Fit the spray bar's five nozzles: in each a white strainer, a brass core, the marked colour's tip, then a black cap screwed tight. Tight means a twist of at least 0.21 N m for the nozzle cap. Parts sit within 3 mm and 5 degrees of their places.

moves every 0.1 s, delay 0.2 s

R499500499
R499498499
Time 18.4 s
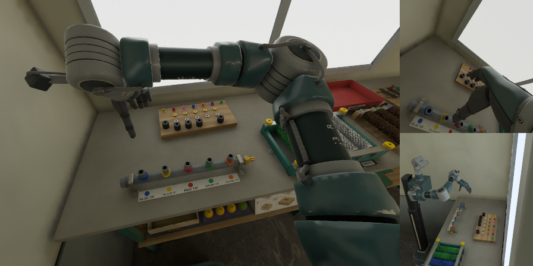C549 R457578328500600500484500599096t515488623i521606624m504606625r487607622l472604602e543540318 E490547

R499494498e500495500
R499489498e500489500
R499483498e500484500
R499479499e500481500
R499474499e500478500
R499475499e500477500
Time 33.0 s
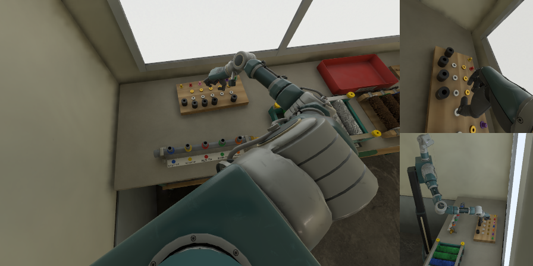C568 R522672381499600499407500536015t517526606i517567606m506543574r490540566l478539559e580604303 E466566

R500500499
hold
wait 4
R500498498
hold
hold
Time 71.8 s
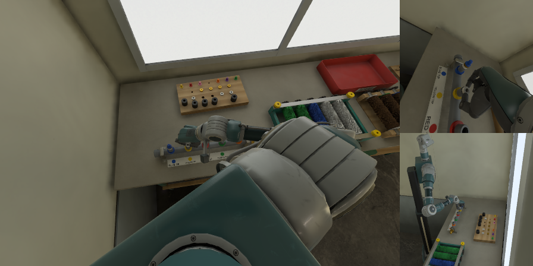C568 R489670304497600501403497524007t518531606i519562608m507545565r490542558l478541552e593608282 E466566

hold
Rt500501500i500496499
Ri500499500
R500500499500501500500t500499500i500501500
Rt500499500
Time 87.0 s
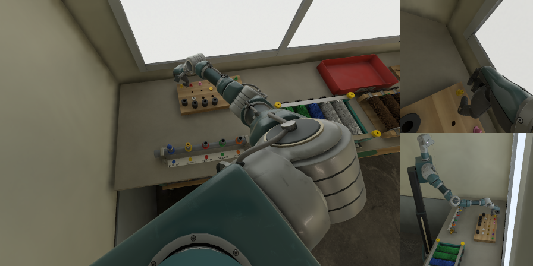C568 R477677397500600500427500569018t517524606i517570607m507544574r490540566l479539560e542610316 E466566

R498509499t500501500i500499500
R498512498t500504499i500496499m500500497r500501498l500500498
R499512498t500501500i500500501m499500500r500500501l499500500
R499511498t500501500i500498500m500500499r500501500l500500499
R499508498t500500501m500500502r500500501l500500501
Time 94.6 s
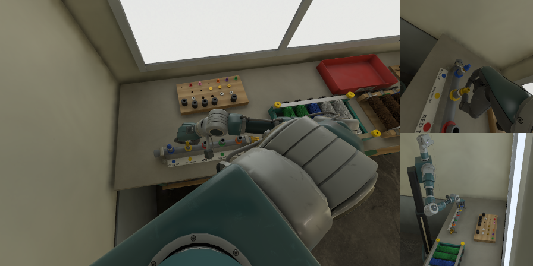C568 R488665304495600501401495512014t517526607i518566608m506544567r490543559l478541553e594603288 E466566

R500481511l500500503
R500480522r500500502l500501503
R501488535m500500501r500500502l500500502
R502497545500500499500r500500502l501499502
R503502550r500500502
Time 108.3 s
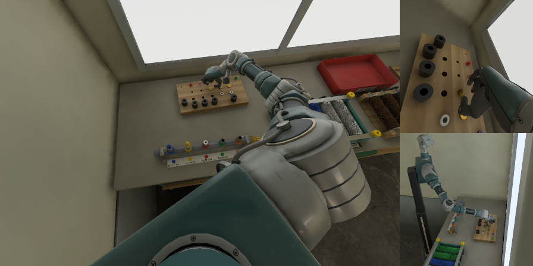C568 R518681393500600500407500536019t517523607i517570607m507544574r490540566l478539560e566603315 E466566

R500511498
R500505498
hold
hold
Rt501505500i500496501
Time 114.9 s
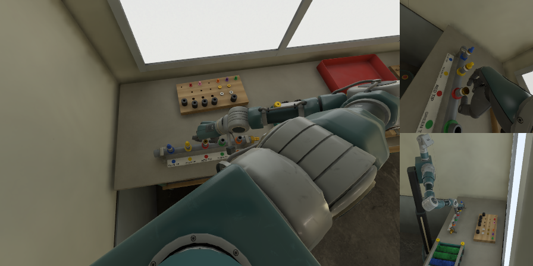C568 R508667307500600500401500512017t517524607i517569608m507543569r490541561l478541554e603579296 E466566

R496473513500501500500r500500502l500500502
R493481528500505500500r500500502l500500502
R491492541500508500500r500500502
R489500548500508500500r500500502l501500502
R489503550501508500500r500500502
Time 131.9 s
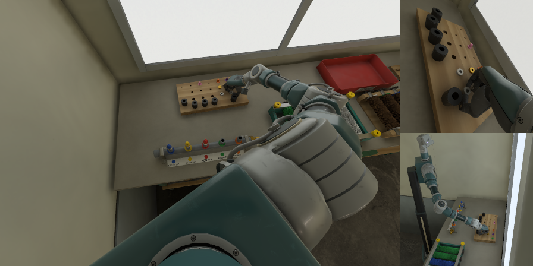C568 R546686386500600500419500559009t517530607i518562608m507544574r490541566l479539560e585597305 E466566

Rt501502498i501497498m500500497r500500497l500500497
R500496498
R500488498t501504499i501496499m500500497l501500497e506490502
R499478498m500500497r500500497l501501498
R499470498
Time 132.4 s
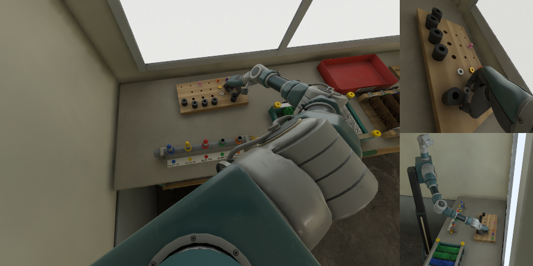C568 R546685386500600500419500559007t518531606i518561607m507544571r490540563l479539557e587595305 E466566

R499464497m500500497r500500497l500500498
R499461497500499500500
R497460492500496500500m500500497r500501497l500500498
R494459483500492500500
R493464475500487500500
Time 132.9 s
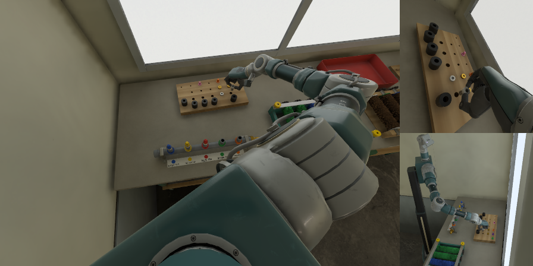C568 R546669385500600500418500558007t518531607i518561608m507544567r491540560l479540554e596581305 E466566

R492476469500484500500m500501498r499501499l500501499
R491488466500483500500
R491494465499482500500
R491496465499482500500
R492496465500482500500
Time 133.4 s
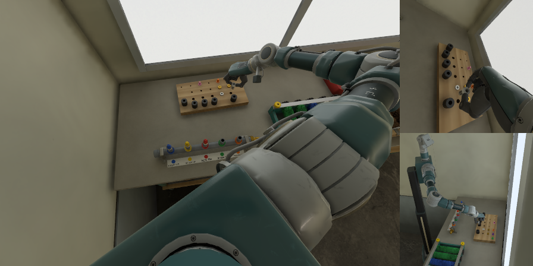C568 R542655370500600500405500532007t518531607i518561608m507545564r490542558l478541553e602565304 E466566

R492496465500482500500
R492496465499482500500
R492496466499482500500
R492497466500482500500
R492497465500483500500
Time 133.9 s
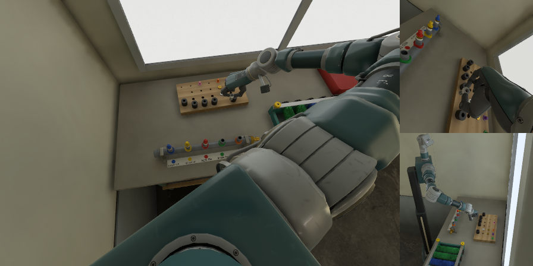C568 R538653352500600500400500499007t518531607i518561608m507545564r490542558l478541553e602554305 E466566

R492496465499483500500
R492496465499482500500
R492496466500482500500
R492497465500483500500
R492497465500482500500
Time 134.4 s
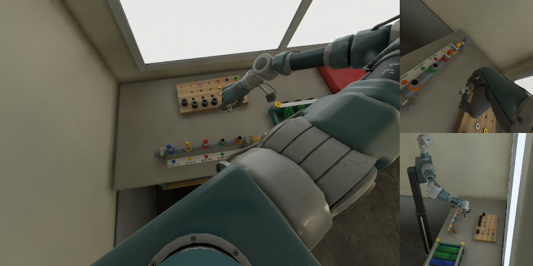C568 R534652334500600500406500467007t518531607i518561608m507545564r490542558l478541553e601547307 E466566

R492497465500482500500
R492497466499483500500
R492499466499483499500
R492504466500482500500
R493513472500486500500
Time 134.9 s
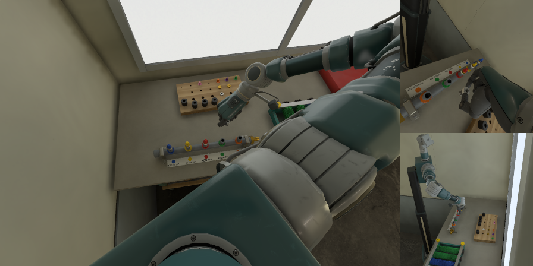C568 R530650318500600500419500441007t518531607i518561608m507545564r490542558l478541553e601548307 E466566

R496523482500492500500
R498526492500496500500
R499521497
R499513499
R499505499
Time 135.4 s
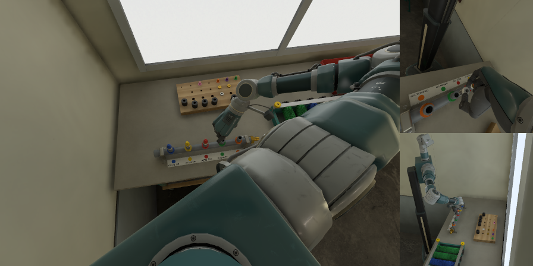C568 R528661308499600500431500427007t518531607i518561608m507545564r490542558l478541553e603567301 E466566

hold
hold
R499503500498500499500
R499505501497500499500
R499504500
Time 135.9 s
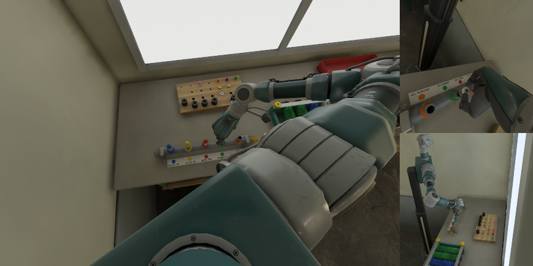C568 R528662308500600500431500427007t518531607i518561608m507545564r490542558l478541553e603570300 E466566

R499503499
R499503499
R499505499
R500507499
R500509498
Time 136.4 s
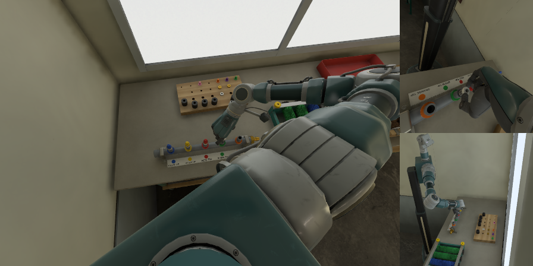C568 R528664309500600497431498427007t518531607i518561608m507545564r490542558l478541553e603574299 E466566

R500510498
R499510499
R500508499
R500505499
hold
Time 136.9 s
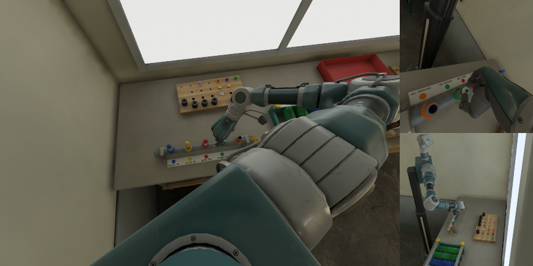C568 R528670309500600497432498427007t518531607i518561608m507545564r490542558l478541553e602579298 E466566

R499501499
hold
hold
hold
hold
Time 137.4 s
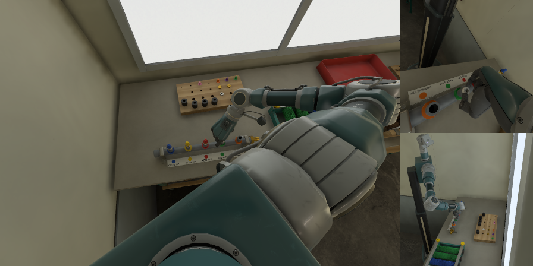C568 R528671309500600497431498427007t518531607i518561608m507545564r490542558l478541553e602580298 E466566

R500500499
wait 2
R499501499500501500500t499502499i500496498
R499501499500502500500t500501500i500499500
R500500499t500499500i500501500
R500500499t500498500i500501500
Rt500497500i500502500
Rt500497500i500502500
Rt500495501i500507500m500500502r500500501l500500501
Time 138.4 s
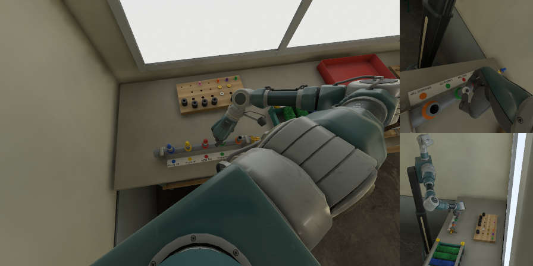C568 R528671309500600497430498428009t518530607i518563608m507545564r490542558l478541553e602580298 E466566

R499498499t499495500i499507500m500499505r500500503
R499491498500499500500i499505500m500499507r500499504l501497503
R499483499m500499507l501498504
R499474501
R499469506500503500500m499500503r500500502l500500502
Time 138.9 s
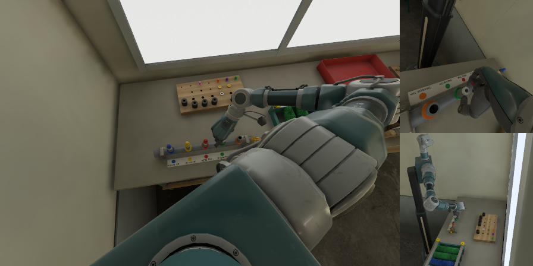C568 R528668309500600497431498428019t517523607i517570608m507544570r490541561l479539555e603577298 E466566

R500475517500509500500r500500502l500500502
R500486529500515500500r500500502
R501495536500518500500r500500502l500500502
R501501537500518500500r500500502e499503501
R501503537501518500500
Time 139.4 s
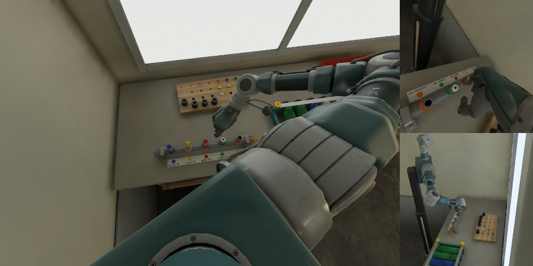C568 R528657318500600497420498440019t517523607i517570608m506544574r490541564l478539558e603565302 E466566

R501503537501518500500r500499501
R501503536501518500500
R501503536501518500500
R501503537501518500500
R501503537501518500500
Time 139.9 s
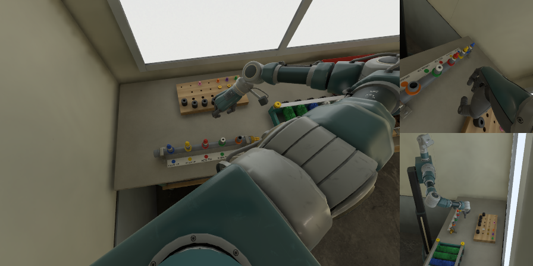C568 R529659339499600497405499469019t517523607i517570608m506544574r490540566l478539559e602571302 E466566

R501503536502519500500
R502503536502519500500
R502503536501518500500
R501503536501518500500
R501502536501518499500
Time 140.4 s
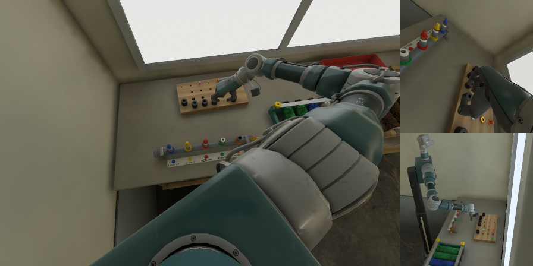C568 R530661359499600499400499503019t517523607i517570608m506544574r490540566l478539559e598580302 E466566

R501502536501518499500
R501503536501518500500
R502503536501518500500
R502507535501518499500
R501512534501518499500
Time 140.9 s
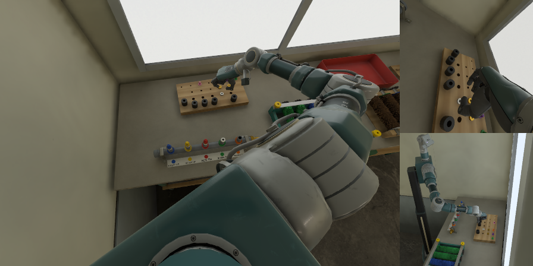C568 R531663381499600499408500538019t517523607i517570608m506544574r490540566l478539559e591588306 E466566

R501522528501515500500
R501528520501510500500
R501526509501505499500
R500518502501502499500
R500509499501501500500
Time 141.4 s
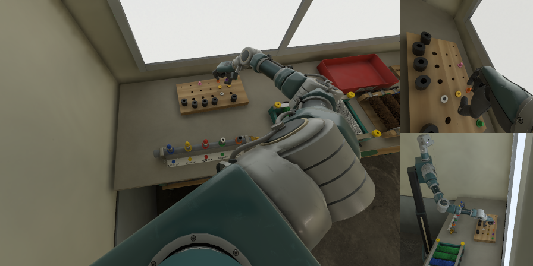C568 R531674395499600499418500558019t517523607i517570608m506544574r490540566l478539559e579597310 E466566

hold
R500499498
hold
hold
hold
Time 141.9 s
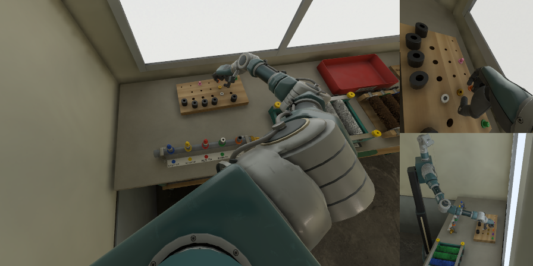C568 R532677395500600500419500559019t517523607i517570608m506544574r490540566l478539559e578599310 E466566

R500498498
hold
R500498498
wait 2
R499504499
R498510500
R497515500
R497516499
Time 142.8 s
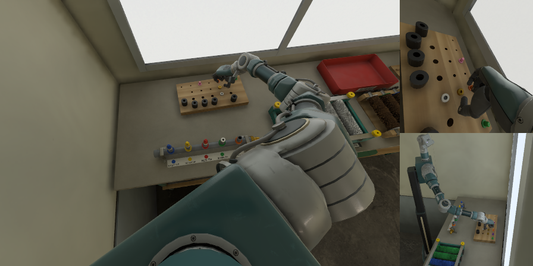C568 R531680395500600500419500559019t517523607i517570608m506544574r490540566l478539559e576600311 E466566

R499514498
R500510498
R499505498
hold
hold
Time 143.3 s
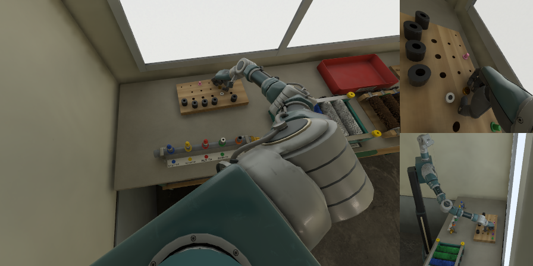C568 R531686396500600500419499559019t517523607i517570608m506544574r490540566l478539559e571604311 E466566

Rt500505500i500495500
hold
hold
Ri501495500
Rt501502500
Ri501495500
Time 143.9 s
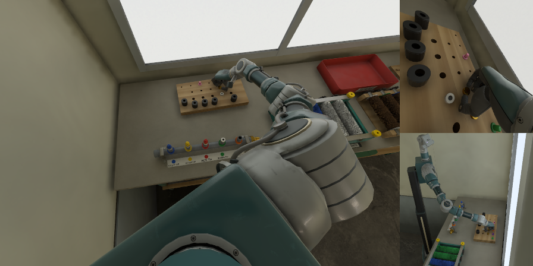C568 R531686396500600500419499559012t517528606i517566607m506544574r490540566l478539559e571604311 E466566

Rt500503500i500495500
Rt500504500
Rt500500499i500499500
Rt500502498i500498498m500500498r500501498l501501498
R501496498m501500497r500500497e502496502
R500488498t501504499i501496499l501501497
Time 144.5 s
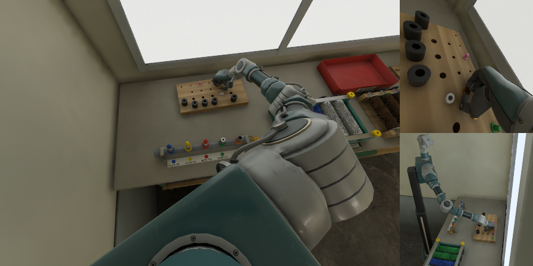C568 R531686396500600500419500559008t517529606i518561607m506544573r490540565l478539559e571604311 E466566

R500477498m500500497r500500497
R499469497m500500497r500500497l500500498
R500461493m500500497l500500498
R499456485m500500497r500500497l500500498
R499460473
